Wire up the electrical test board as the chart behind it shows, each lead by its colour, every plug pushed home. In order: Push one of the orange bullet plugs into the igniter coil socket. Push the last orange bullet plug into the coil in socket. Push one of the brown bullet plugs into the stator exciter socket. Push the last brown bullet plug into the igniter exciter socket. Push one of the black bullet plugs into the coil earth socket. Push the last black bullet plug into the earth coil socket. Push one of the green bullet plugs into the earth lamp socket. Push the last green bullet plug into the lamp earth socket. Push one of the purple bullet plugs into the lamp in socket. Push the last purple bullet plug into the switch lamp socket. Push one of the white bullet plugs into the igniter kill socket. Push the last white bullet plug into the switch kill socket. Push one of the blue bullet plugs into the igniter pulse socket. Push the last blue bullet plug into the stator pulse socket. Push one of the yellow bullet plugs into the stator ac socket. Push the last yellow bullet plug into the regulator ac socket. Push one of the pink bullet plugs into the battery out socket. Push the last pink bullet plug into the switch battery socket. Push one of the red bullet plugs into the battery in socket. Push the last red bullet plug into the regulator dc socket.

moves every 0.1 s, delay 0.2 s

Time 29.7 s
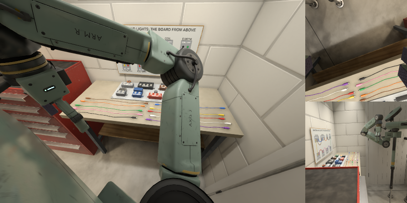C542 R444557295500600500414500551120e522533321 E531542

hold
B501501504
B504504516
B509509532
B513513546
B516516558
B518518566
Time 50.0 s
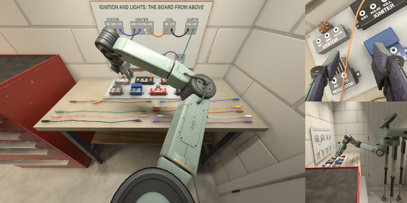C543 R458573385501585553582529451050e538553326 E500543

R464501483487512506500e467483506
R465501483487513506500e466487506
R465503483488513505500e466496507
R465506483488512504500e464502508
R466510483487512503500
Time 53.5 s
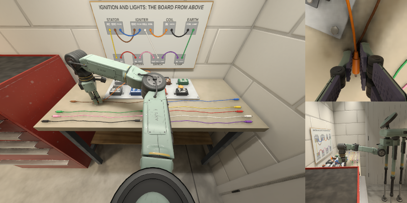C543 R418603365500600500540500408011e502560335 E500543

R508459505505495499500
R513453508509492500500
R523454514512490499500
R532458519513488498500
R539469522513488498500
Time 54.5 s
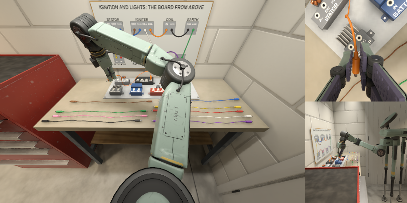C543 R450568383500593538569528433011e526542326 E500543

R547482526514489494500
R546483525513490494500
R547482526513490493500
R546482526513491493500
R547482526513491492500
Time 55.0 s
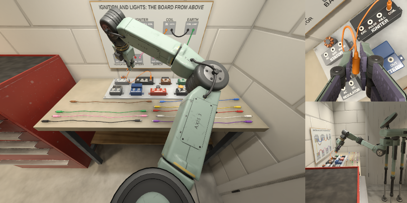C543 R473560396500582558583532454011e545542317 E500543

R548482526514491492500
R547482526514492492500
R548483527514492491500
R549484527513492490500
R548489526513493490500
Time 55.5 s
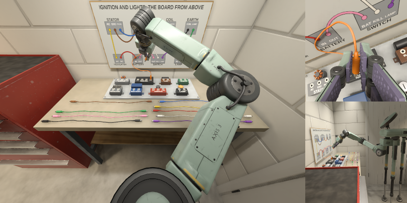C543 R498550411500565576593527476011e560545308 E500543

R547500524514494490500
R544515521514494490500
R529534513514494489500e525538485
R512547503514495489500
R502554496513496490500
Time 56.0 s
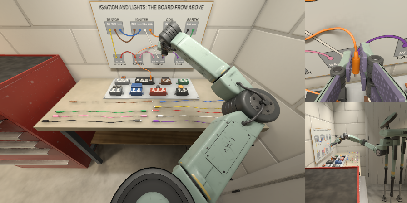C543 R521554422501544590599513493011e572558300 E500543

R499552493510496491506
R499547492506497494500
R499539493
R500530494
R500523495e502512496
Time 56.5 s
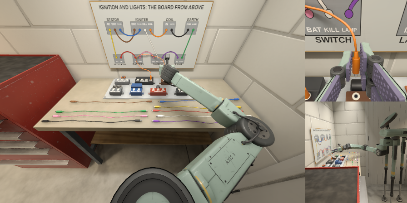C543 R521581419500529596600500500011e579580293 E500543

R500512497e501503498
Re501501498
R501499500
hold
hold
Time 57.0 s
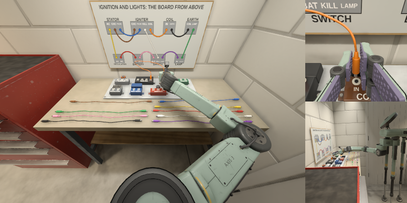C543 R521587418500530595600500500011e580584292 E500543

hold
hold
R501500500
hold
hold
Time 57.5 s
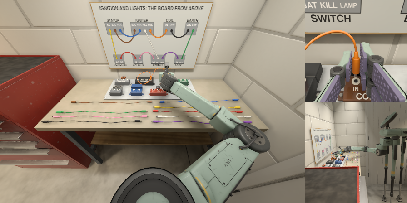C543 R522587418500530595600500500011e580584292 E500543

hold
R499505501
R499510501501500500500
R499511501
R500507500500500500500
R500502498497500500500
